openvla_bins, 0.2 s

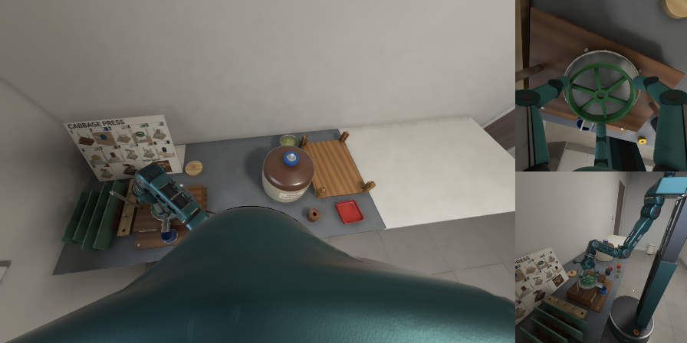R -397 127 729, 0 50 87, 100 3 -2, 106, tips 0 -62 153, 54 31 153, -52 30 153. Base. Camera 803, 0 -50 -87

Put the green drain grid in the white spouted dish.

128 129 129 128 128 128 158 128 128 128 128 129 128 128 129 128 128 128 128
